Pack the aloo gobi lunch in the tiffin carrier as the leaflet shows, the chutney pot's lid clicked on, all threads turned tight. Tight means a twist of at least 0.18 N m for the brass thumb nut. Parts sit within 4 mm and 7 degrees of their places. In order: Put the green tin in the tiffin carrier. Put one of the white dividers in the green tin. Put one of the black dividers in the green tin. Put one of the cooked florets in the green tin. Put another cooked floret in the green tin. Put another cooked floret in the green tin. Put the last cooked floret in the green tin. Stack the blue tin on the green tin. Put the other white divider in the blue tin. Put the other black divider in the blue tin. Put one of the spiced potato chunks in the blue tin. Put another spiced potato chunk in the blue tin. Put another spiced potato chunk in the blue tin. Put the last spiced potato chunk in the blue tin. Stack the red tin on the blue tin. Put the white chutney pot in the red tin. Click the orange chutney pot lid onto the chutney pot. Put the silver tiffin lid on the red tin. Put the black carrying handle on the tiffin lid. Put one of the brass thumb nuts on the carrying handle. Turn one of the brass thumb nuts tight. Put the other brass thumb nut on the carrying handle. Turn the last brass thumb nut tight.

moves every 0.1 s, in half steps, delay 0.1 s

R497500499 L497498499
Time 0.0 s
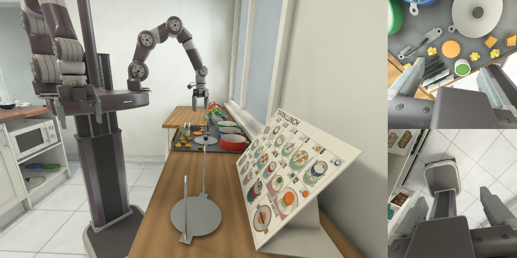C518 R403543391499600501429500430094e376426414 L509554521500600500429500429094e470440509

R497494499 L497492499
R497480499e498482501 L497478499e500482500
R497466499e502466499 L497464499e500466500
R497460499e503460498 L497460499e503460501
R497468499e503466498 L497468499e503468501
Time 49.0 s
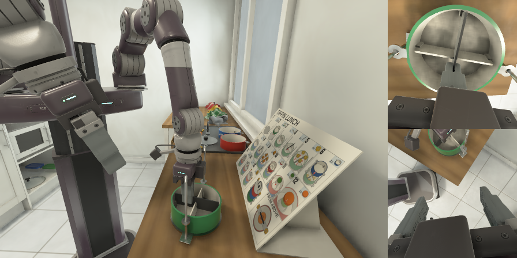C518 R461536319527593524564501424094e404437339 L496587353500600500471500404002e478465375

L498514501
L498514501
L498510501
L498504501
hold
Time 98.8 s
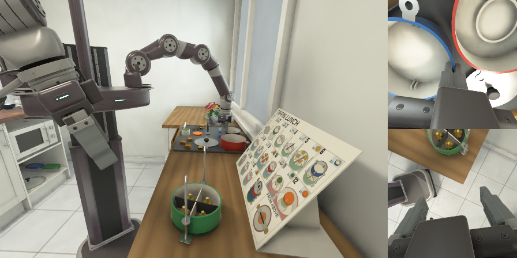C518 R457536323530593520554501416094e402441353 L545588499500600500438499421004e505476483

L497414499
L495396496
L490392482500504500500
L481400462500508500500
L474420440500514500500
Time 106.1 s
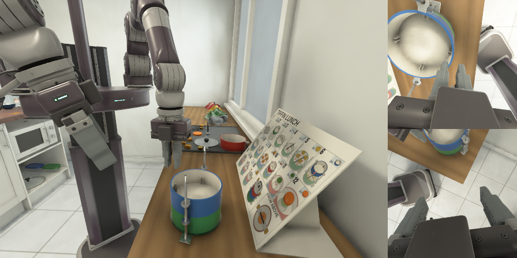C518 R457536323530593521554501416094e402441353 L486559358501600499403501523016e464451399

L499486605501496502500
L499504609
L499510612503496501500
L497512613503496501500
L497514613
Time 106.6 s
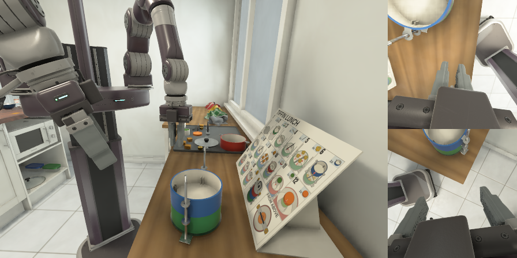C518 R457536323530593521554501416094e402441353 L486557386500600499402500520016e465439413

L494514613502496499500
L494514613
L495514614
L496512612503496501500
L497512613
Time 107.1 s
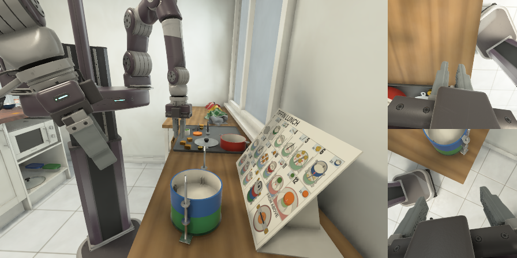C518 R457536323530593520554501416094e402441353 L485561417500600499402500518016e469436427

Re502500499 L495514614e522508568
Re502498499 L494514613500496500500e508512579
Re502498499 L494512613500496500500e492514588
Re502498499 L496510612500496500500e480516591
Re502498499 L496512612e476518589
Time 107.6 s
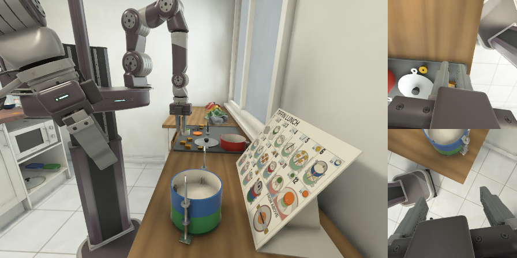C518 R457536323530593520554501416094e402441353 L484565447500600500401500515016e474438446

Re502498499 L496512612500498500500e474518586
Re502498499 L497510613500496500500e476518582
L497510613e482518577
Re498502501 L494514615502498499500e491518576
Re500498500 L491514615503496501500e493520572
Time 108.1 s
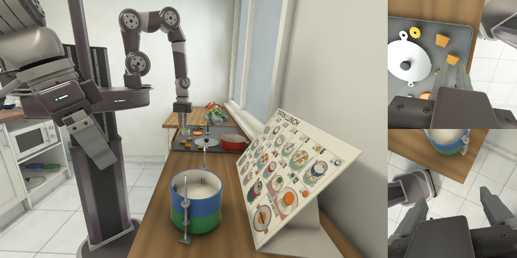C518 R457536323530593520554501416094e403440352 L484569476500600498401500513016e469443469

L491514615
L491516615504498499500
L493514614504496499500
L491512612
L491512612504496502500
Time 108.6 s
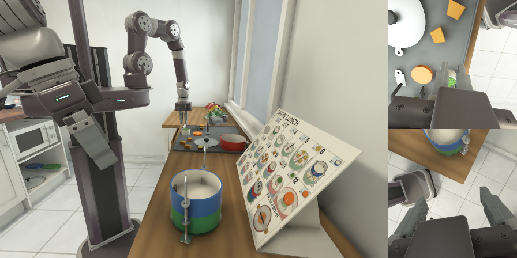C518 R457536323530593520554501416094e403440352 L483573506501600498400501509016e467449488

L493514611
L494514613503498501500
L494514613503496501500
L494512608
L494512608503498501500
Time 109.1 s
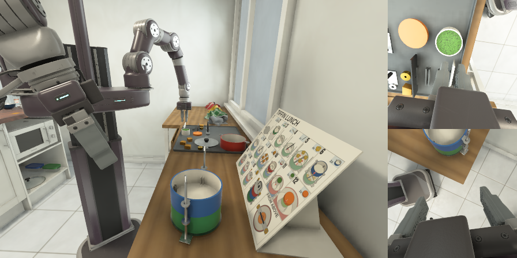C518 R457536323530593520554501416094e403440352 L482577536500600499400500507016e465458505

L494510591502498499500
L496508565502498499500
L497504538
L497500517
hold
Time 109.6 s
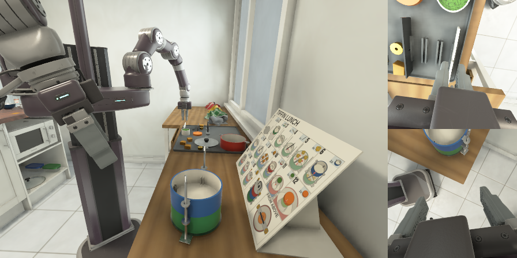C518 R457536324530593520554501416094e403440352 L481580555500600498400500506016e463468515

hold
hold
hold
hold
L498498497
hold
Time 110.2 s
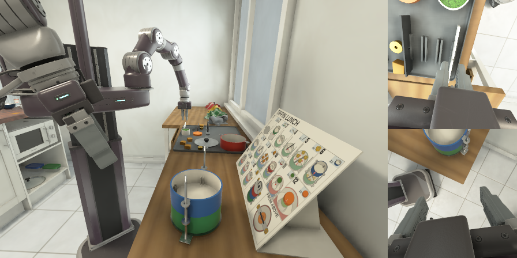C518 R457536324530593520554501416094e403440352 L481580555500600499400500505016e463468515

hold
hold
L497522499
L497544499
L497546499
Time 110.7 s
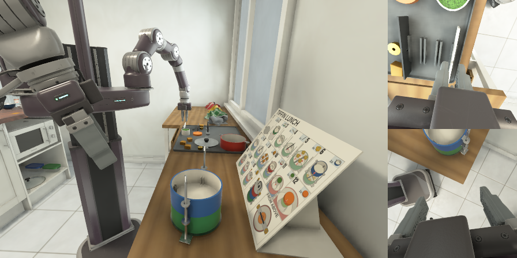C518 R457536323530593520554501416094e403440352 L481583554500600499400500505016e463469516

L498538501
L497530499
L499520498
L499508498
L497500499
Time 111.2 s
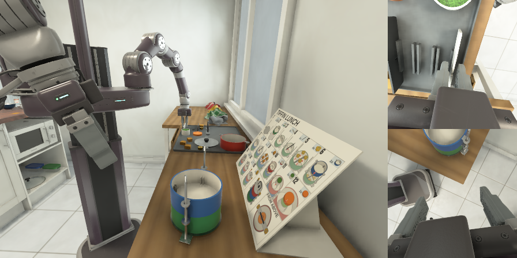C518 R457536324530593520554501416094e403440352 L481592554500600499400500505016e464478518

hold
L499498498500498500484
hold
hold
hold
